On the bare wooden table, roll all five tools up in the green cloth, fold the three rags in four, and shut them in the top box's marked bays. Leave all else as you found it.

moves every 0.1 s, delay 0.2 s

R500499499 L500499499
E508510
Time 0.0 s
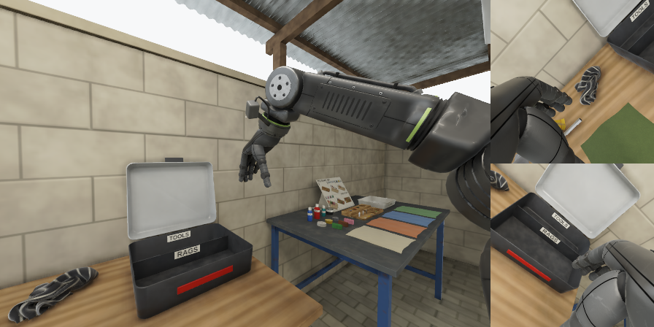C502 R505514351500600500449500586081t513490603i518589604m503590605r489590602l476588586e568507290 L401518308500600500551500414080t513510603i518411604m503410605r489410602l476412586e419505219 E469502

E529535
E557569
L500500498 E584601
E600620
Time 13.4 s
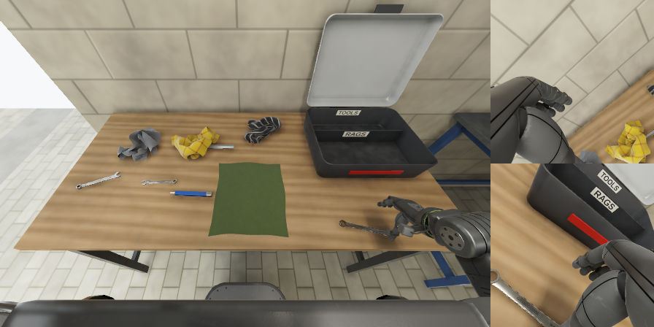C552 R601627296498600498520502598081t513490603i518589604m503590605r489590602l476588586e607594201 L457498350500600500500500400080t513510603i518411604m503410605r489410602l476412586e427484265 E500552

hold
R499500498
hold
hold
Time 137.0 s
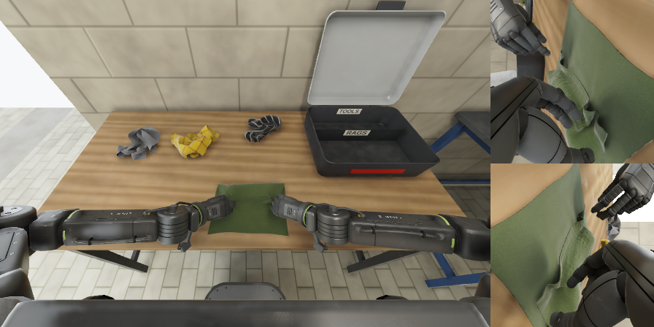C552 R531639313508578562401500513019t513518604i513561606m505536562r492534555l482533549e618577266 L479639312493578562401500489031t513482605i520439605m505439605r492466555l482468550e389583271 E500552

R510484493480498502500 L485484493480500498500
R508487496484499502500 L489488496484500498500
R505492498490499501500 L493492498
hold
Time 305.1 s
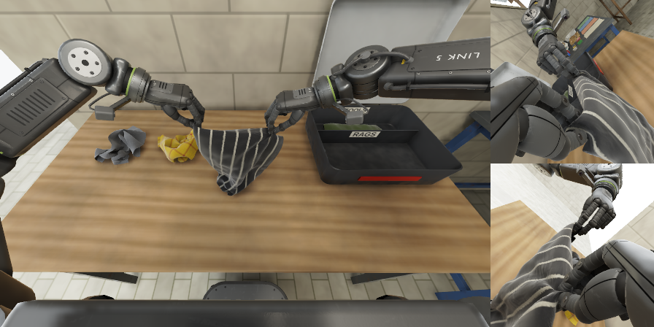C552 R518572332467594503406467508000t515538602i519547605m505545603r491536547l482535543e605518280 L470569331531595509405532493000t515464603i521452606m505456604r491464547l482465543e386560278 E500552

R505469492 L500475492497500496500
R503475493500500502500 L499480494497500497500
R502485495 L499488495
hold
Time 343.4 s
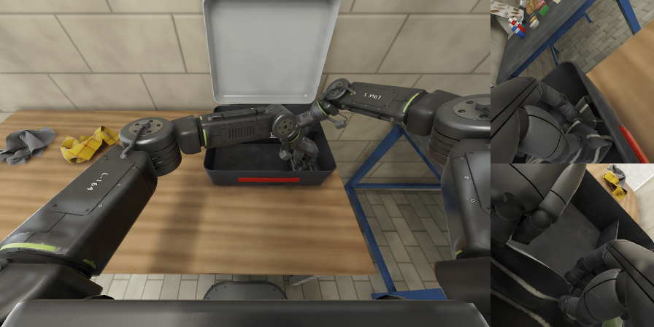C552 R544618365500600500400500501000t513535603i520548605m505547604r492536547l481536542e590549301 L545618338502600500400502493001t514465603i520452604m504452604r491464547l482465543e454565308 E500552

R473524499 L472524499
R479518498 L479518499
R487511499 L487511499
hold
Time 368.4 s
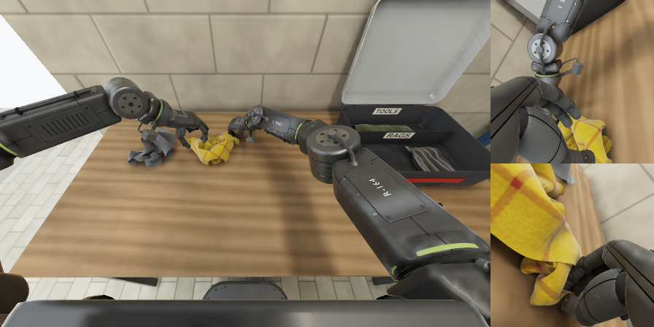C552 R490634389497597525411486543000t513537602i519550605m506549604r491536547l482535543e545570308 L463595343505600503414506449034t512484605i520437605m505437605r492466555l482468550e387552280 E500552

R509496496499500498500
R515491494498499498500
R521486493497499498500
R526483491496498498500t501508497i499494498m499495498
R528484490496497499500t500503499i500497499m499497499
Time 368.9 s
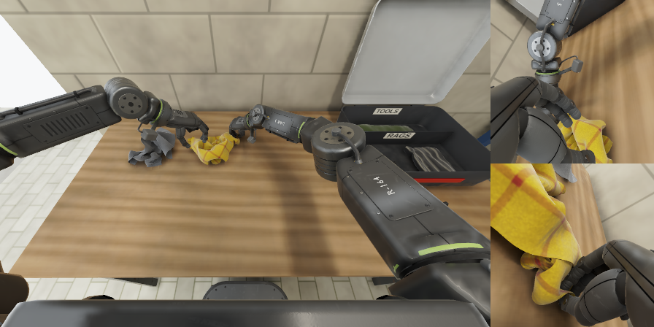C552 R493634388498597523410488543000t513537602i519550605m506549604r491536547l482535543e549568309 L463595342505600503414506449034t512484605i520437605m505437605r492466555l482468550e387551279 E500552

R529486489495496499500
R530489489495496500500
R531490489495496500500t500504499i499496499m500496499
R532491488496497501500
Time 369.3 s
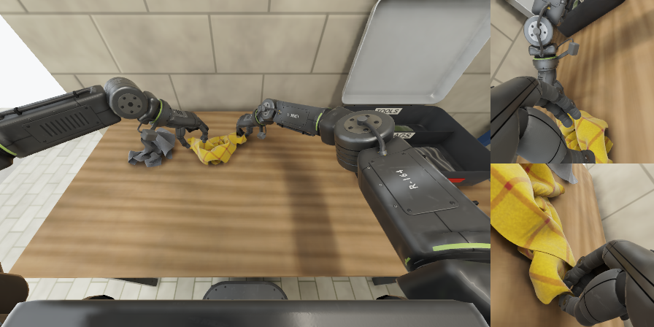C552 R501629386499598519409491541000t513536602i520550605m505549605r491536547l482535543e558562310 L463595342505600503414506449034t512484605i520437605m505437605r492466555l482468550e387551279 E500552

R532492488496497501500i499497499m500497499
R531493488496496501500t500505498i500496499m500496498
R531494488496496501500
R530495488496496500500t500504499
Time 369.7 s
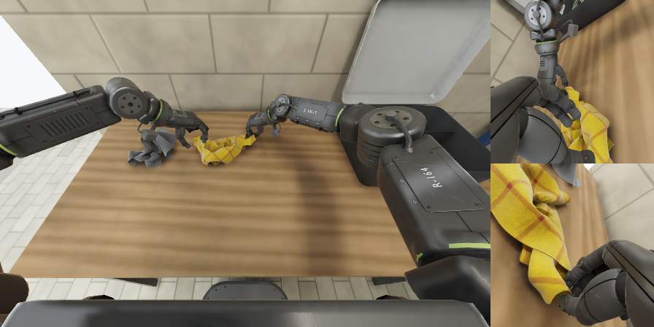C552 R510626383498599515408493538000t513536603i519549605m505548605r491536547l482535543e568559309 L463595342505600503414506449034t512484605i520437605m505437605r492466555l482468550e387551279 E500552

R531496488497496500500
R531496488497496500500t500505499
R531496488497496500500
R530496487497496500500
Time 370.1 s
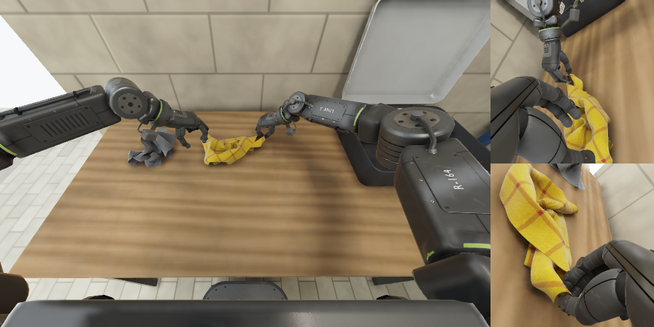C552 R520625379497599510406494534000t513535603i520549605m506548605r491536547l482535543e577558307 L463595342505600503414506449034t512484605i520437605m505437605r492466555l482468550e387551279 E500552

R530497487497496500500t500506498
R530498487497496500500i499496499
R526499489
R520499491498497501500
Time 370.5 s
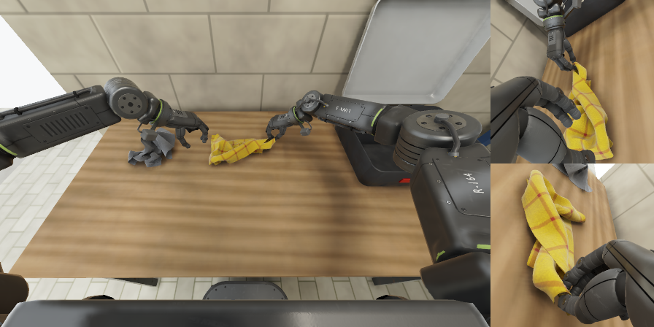C552 R530624376497600507405495530000t513536603i520549605m506548605r491536547l482535543e584558304 L463595342505600503414506449034t512484605i520437605m505437605r492466555l482468550e387551279 E500552

R512499494i499495498
hold
hold
hold
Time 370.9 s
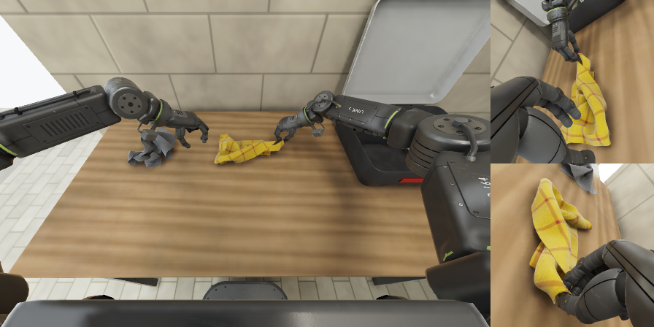C552 R537624373496600505404495527000t513536603i520549605m506548605r491536547l482535543e589558302 L463595342505600503414506449034t512484605i520437605m505437605r492466555l482468550e386551279 E500552

hold
hold
hold
R500499500
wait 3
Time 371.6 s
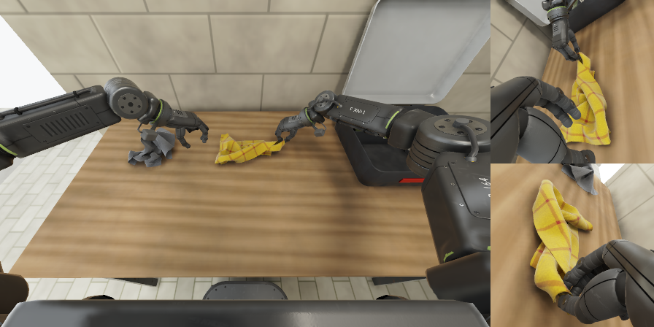C552 R537624373496600505404495526000t513536603i520549605m506548605r491536547l482535543e589558302 L463595342505600503414506449034t512484605i520437605m505437605r492466555l482468550e387551279 E500552

hold
R500494498
R499488498
R498479498
R497473498
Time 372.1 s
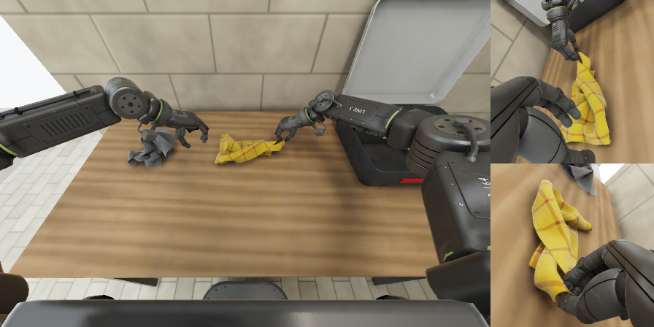C552 R537623373496600505404495526000t513536603i520549605m506548605r491536547l482535543e589558302 L463595342505600503414506449034t512484605i520437605m505437605r492466555l482468550e387551279 E500552

R496468498
R495467498
R493466497
R492467497
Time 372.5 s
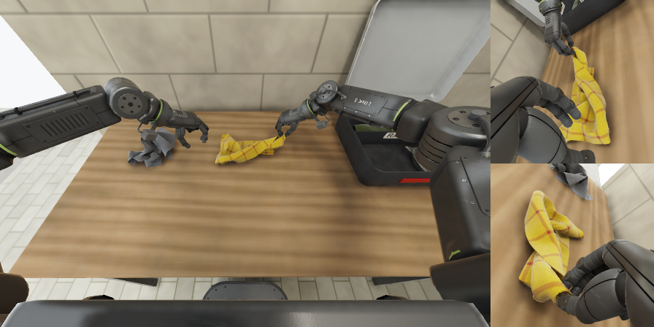C552 R536615373496600505404495527000t513536603i520549605m506548605r491536547l482535543e590554301 L463595342505600503414506449034t512484605i520437605m505437605r492466555l482468550e387551279 E500552

R491467497
R489467498
R487468497
R486469497
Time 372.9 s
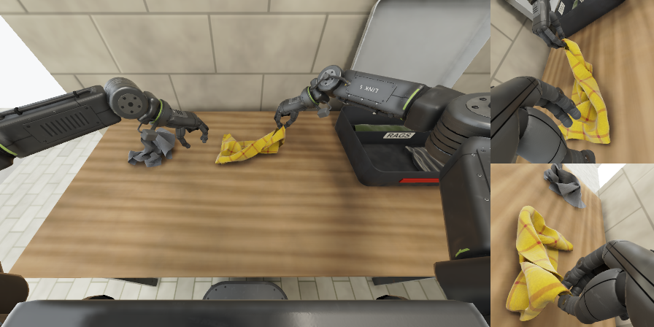C552 R533604372496600505404495527000t513536603i520549605m506548605r491536547l482535543e591548301 L463595342505600503414506449034t512484605i520437605m505437605r492466555l482468550e387551279 E500552

R488474497
R490480497
R494488498
hold
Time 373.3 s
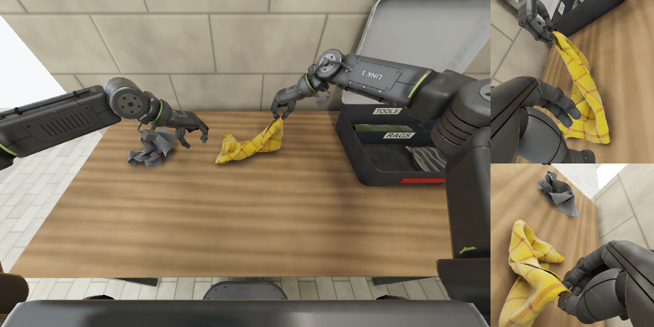C552 R529595372496600505404495527000t513536603i520549605m506548605r491536547l482535543e589543301 L463595342505600503414506449034t512484605i520437605m505437605r492466555l482468550e387551279 E500552

hold
hold
hold
hold
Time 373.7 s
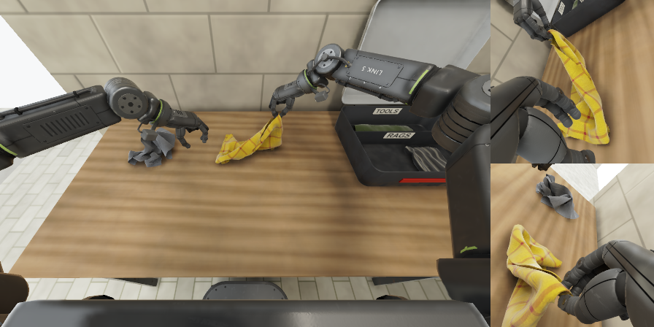C552 R528593372496600505404495526000t513536603i520549605m506548605r491536547l482535543e589541301 L463595342505600503414506449034t512484605i520437605m505437605r492466555l482468550e387551279 E500552

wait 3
R498494499
R495489499501500499500
R491482499
R488477499
R486473499501500500500
R485471500502500500500
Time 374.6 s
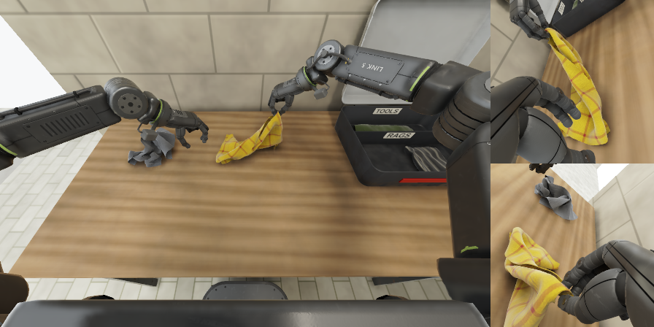C552 R527590372497600505404495526000t513536603i520549605m506548605r491536547l482535543e588540301 L463595342505600503414506449034t512484605i520437605m505437605r492466555l482468550e386551279 E500552

R485471500
R484471500
R485471500501500500500
R485471500502500500500
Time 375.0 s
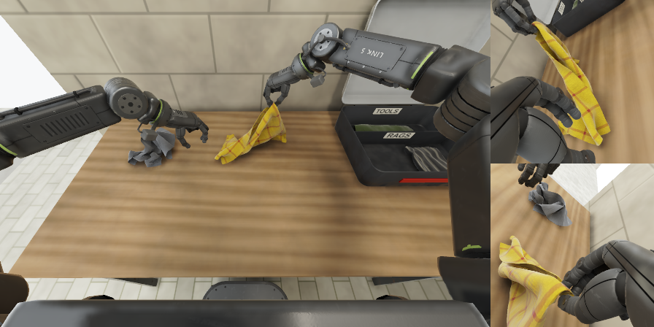C552 R522582372497600507404495526000t513536603i520549605m506548605r491536547l482535543e585535302 L463595342505600503414506449034t512484605i520437605m505437605r492466555l482468550e387551279 E500552

R487476499
R491481499
R495488499
R498494499
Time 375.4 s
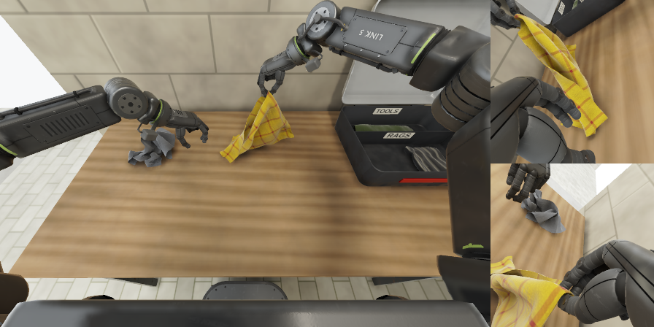C552 R517573372497600508404495526000t513536603i520549605m506548605r491536547l482535543e582531302 L463595342505600503414506449034t512484605i520437605m505437605r492466555l482468550e387551279 E500552

hold
hold
hold
hold
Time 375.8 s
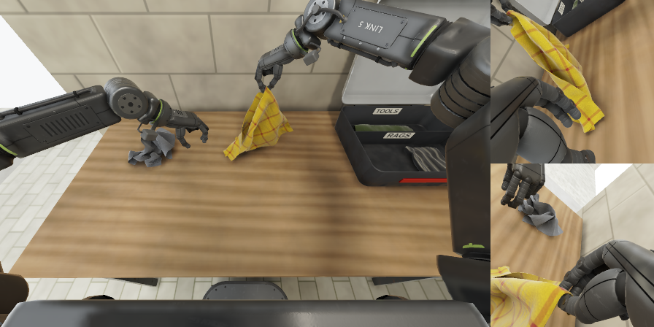C552 R516570373497600508404495526000t513536603i520549605m506548605r491536547l482535543e580530303 L463595342505600503414506449034t512484605i520437605m505437605r492466555l482468550e387551279 E500552

hold
hold
hold
hold
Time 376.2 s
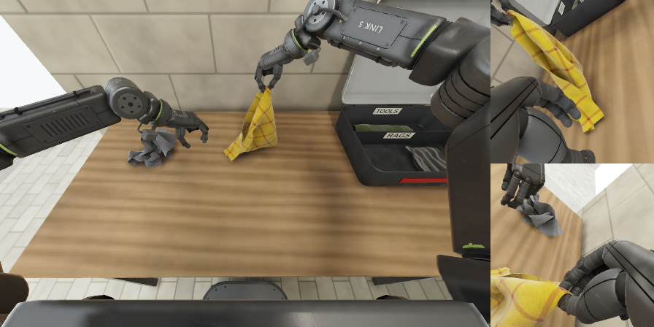C552 R516570373497600508404495526000t513536603i520549605m506548605r491536547l482535543e580530303 L463595342505600503414506449034t512484605i520437605m505437605r492466555l482468550e387551279 E500552

hold
hold
hold
hold
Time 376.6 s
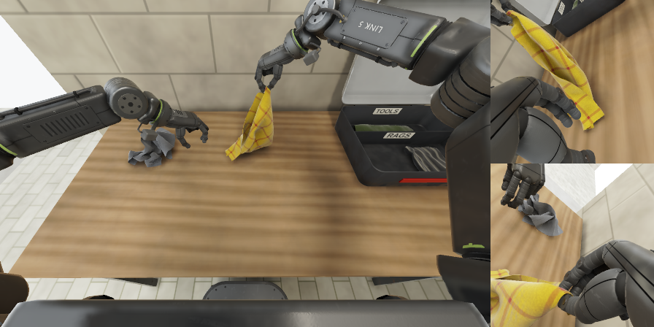C552 R516570373497600508404495526000t513536603i520549605m506548605r491536547l482535543e580530303 L463595342505600503414506449034t512484605i520437605m505437605r492466555l482468550e387551279 E500552

hold
hold
hold
hold
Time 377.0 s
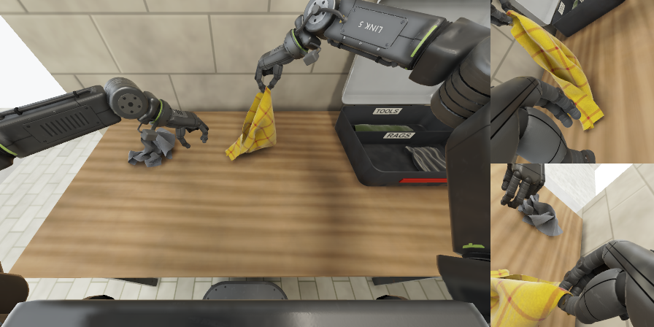C552 R516570373497600508404495526000t513536603i520549605m506548605r491536547l482535543e580530303 L463595342505600503414506449034t512484605i520437605m505437605r492466555l482468550e387551279 E500552

hold
hold
hold
hold
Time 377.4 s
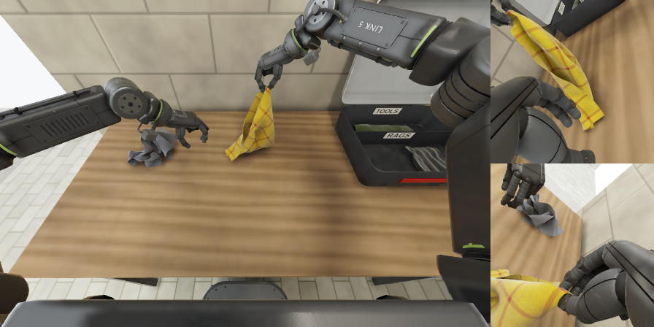C552 R516570373497600508404495526000t513536603i520549605m506548605r491536547l482535543e580530303 L463595342505600503414506449034t512484605i520437605m505437605r492466555l482468550e387551279 E500552

hold
hold
hold
hold
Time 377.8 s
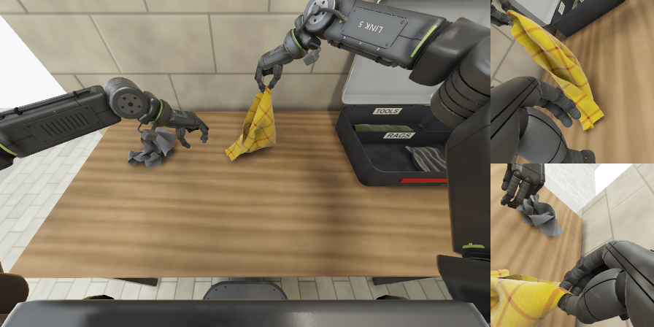C552 R516570373497600508404495526000t513536603i520549605m506548605r491536547l482535543e580530303 L463595342505600503414506449034t512484605i520437605m505437605r492466555l482468550e387551279 E500552

hold
hold
hold
R501501499 L503504502t500499500
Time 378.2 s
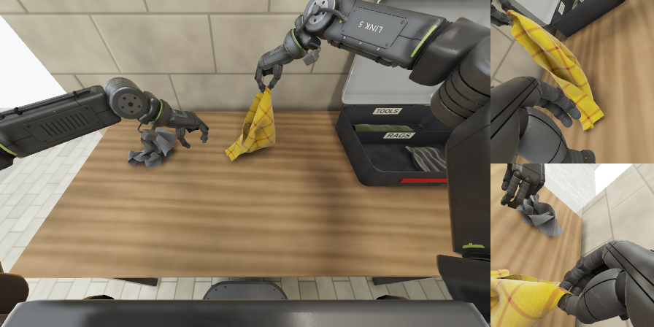C552 R516570373497600508404495526000t513536603i520549605m506548605r491536547l482535543e580530303 L463595342505600503414506449034t512484605i520437605m505437605r492466555l482468550e387551279 E500552

R502503499 L505510506500499500500t500498500i500502500m500501500
R503507500 L509518512500498501500t500496500m500502500
R505511501 L513524516499498501500t500498500
R507513502 L515527517499498501500t500496499i500501500
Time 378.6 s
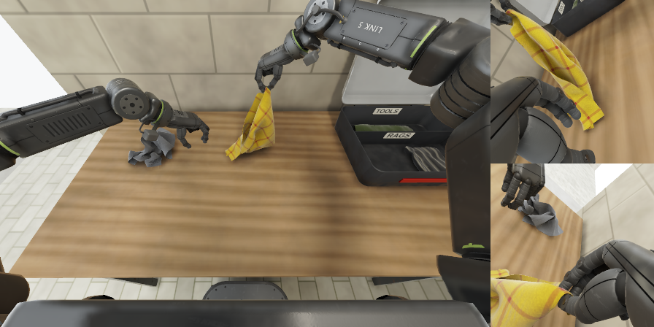C552 R516571373497600508404495526000t513536603i520549605m506548605r491536547l482535543e580530303 L464596343505600503414506449034t513484605i520437605m505438605r492466555l482468550e387552280 E500552

R508514503 L517529516t500501500
R509514503 L518530513500499501500t500501500
R510515503 L518530511500499501500
R511516503 L519531510e520510517
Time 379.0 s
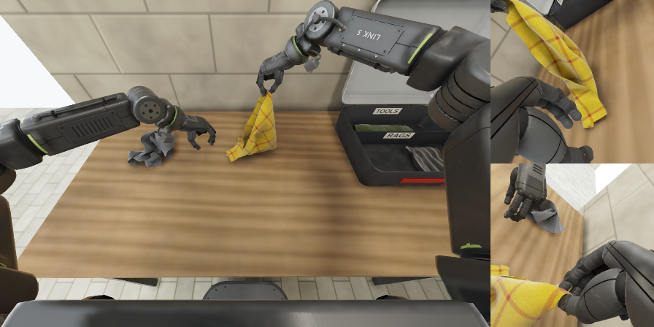C552 R517575374497600508404495526000t513536603i520549605m506548605r491536547l482535543e581532303 L468605348504600502415504447028t513480604i520439605m505439605r492466555l482468550e392555286 E500552

R512516504501500500500 L519530508500499501500e521510517
R512514504 L517526506
R510511503501500499500 L514520503500500501500
R507506501 L508512501
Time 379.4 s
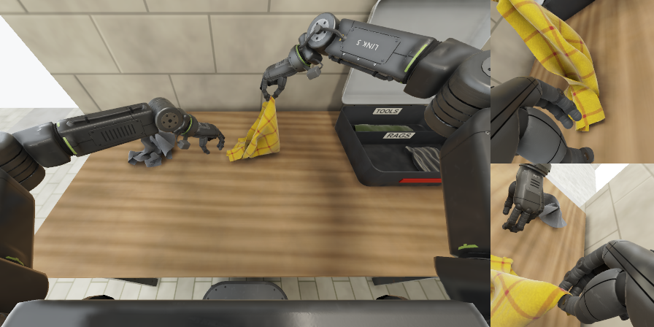C552 R521580375497600509404495526000t513536603i520549605m506548605r491536547l482535543e582535303 L474615352503600501416503446030t513482604i520439605m505439605r492466555l482468550e398559291 E500552

hold
R501500498501500500500 L501501499
hold
hold
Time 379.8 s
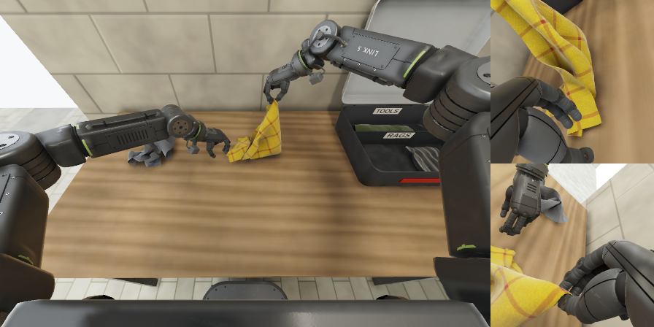C552 R523583376498600509404495526000t513536603i520549605m506548605r491536547l482535543e583537303 L477620353502600501416502446030t513482604i520439605m505439605r492466555l482468550e401561293 E500552

hold
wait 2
L506500502500502500500i500501500
L512501505501505499500i500499500
L520504509501509499500t500495500i500502500m500502500
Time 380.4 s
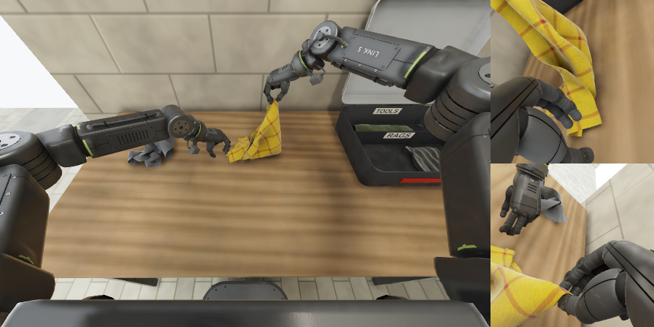C552 R523583376497599510404495526000t513536603i520549605m506548605r491536547l482535543e583537303 L477620353502600501416502446030t513482604i520439605m505439605r492466555l482468550e402561294 E500552

L525508511501511498500t500499500i500501500m500501500
L527512512501513498500t500496500i500502500m500502500
L525516511501512498500t500502500i501500500m500499500
L522521509502511498500
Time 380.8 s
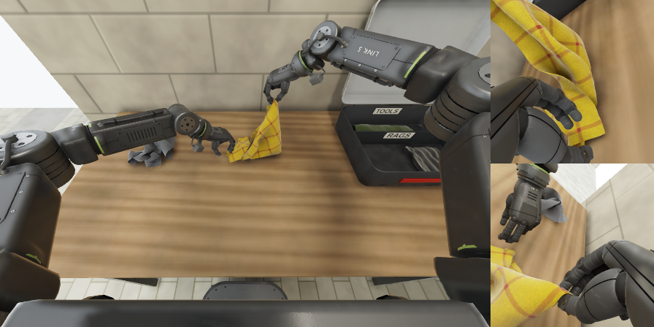C552 R523583376497599510404495526000t513536603i520549605m506548605r491536547l482535543e583537303 L482622356503600501412503453026t513479604i520440605m505441605r492466555l482468550e406563297 E500552

L518525506501510498500m500499500
L512524503501507499500
L506520501i499500500
L502513499
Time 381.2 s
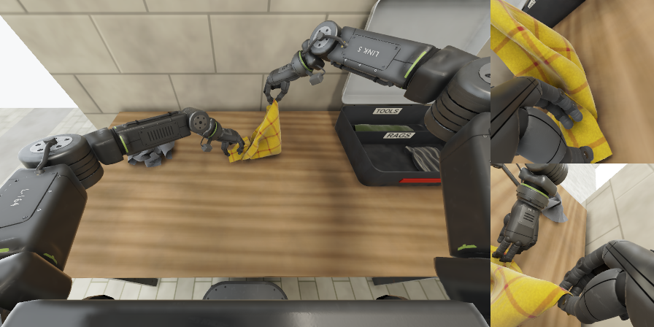C552 R523583376497599510404495526000t513536603i520549605m506548605r491536547l482535543e583537303 L490628360505600502407505465028t513481604i521440605m505440605r492466555l482468550e415569300 E500552

hold
hold
L500500499
hold
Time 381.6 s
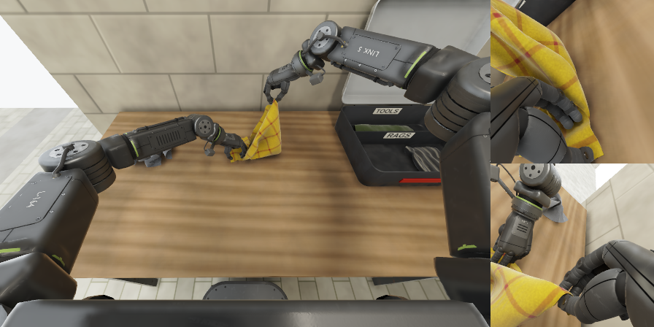C552 R523583376497599510404495526000t513536603i520549605m506548605r491536547l482535543e583537303 L491633360506600502405506468028t512481604i520440605m505440605r492466555l482468550e418573300 E500552

hold
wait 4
L500501499
hold
L500502499t500501500
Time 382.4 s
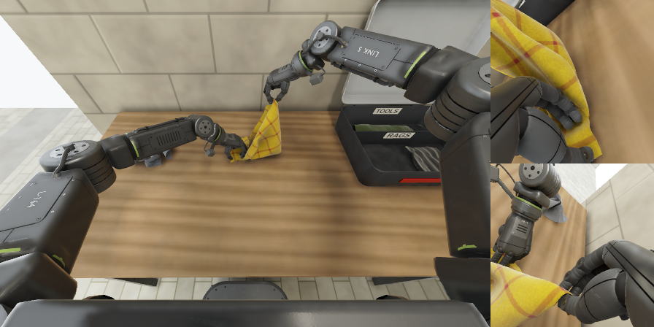C552 R523583376497599510404495526000t513536603i520549605m506548605r491536547l482535543e583537303 L491633360505600502405506468028t513481604i520440605m505440605r492466555l482468550e418573301 E500552

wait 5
L500502499t500498500i500501500m500501500
L501502499501500499500t501490498i500505499m500505499r500500499l500499499
L502502499501500497500t501482495i499508498m500508497r500500497l501500498
L502501499502500495500t502481494i499509498m499509497l501500498
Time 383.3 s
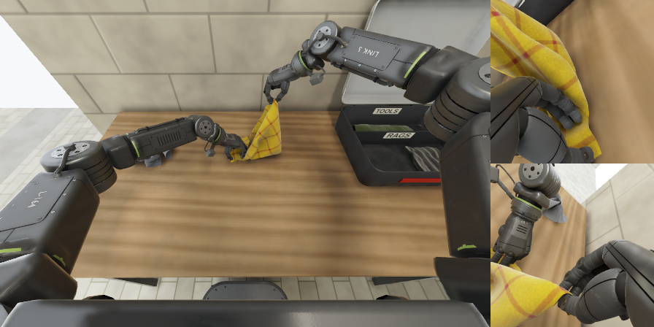C552 R523583376497599510404495526000t513536603i520549605m506548605r491536547l482535543e583537303 L491634361505600502405506468028t513481604i520441605m505440605r492466555l482468550e418573301 E500552

L501500499502500494500t501489497l501500498
L500500499502500494500t500500501i500502500m500502501r500500498l500500498
L500501499r500500498l500500498
L501502499t499505503i501500501r500500498l500500498
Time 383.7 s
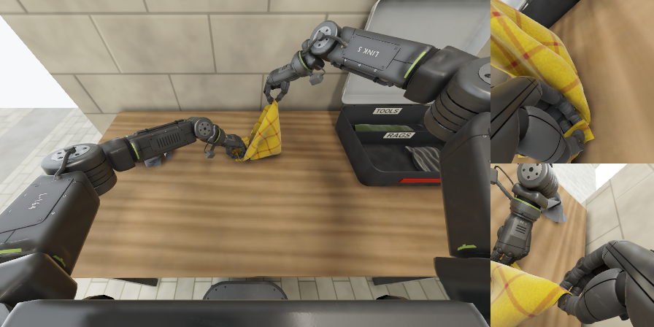C552 R523583376497599510404495526000t513536603i520549605m506548605r491536547l482535543e583537303 L492634361509599503406510468001t514463599i519450603m505449602r492466553l483467548e418575300 E500552

L501502499501500499500t499505502m500499501r500500498
L501502499501500499500t499506502i501499501r500499498l500499499
L501503499t499505502i500499501m500500501r500499499
L501503499500500498500t499505502m500500501r500499500l500499500
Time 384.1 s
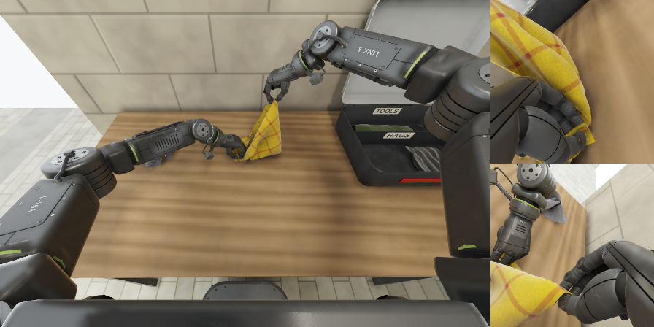C552 R523583376497599510404495526000t513536603i520549605m506548605r491536547l482535543e583537303 L492634361513599505406514468003t514465601i519450604m505449604r492466550l482467545e417576299 E500552

L501502499t499501501i500501500m500501500r500500501l500500501
L502503499500500498500t500496499i500503499m500503499r500499500l500499500
L502503500501500498500t501491497i499506498m500506497r500499499
L502502500501500497500t501490496m500506497r500499498l500499498
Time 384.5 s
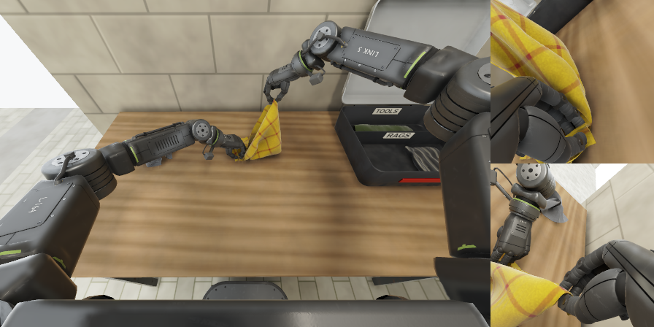C552 R523583376497599510404495526000t513536603i520549605m506548605r491536547l482535543e583537303 L492634361515599505406516468003t514466602i519451604m505450604r492465550l482466545e417577299 E500552

Lt501490496i499506498m500506498
Lt501490496r499500498
Lt501489496i499507498
L501502498m499505498
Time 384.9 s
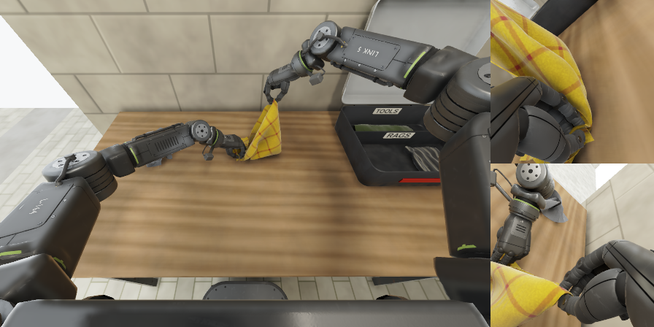C552 R523583376497599510404495526000t513536603i520549605m506548605r491536547l482535543e583537303 L493634361517598506407518468000t514463601i519452604m505453603r492464548l482465544e417578298 E500552

Lt501488495i499508497
Lm499506497r500499500
hold
hold
L501503499
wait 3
L499496499
R500498500 L497489499
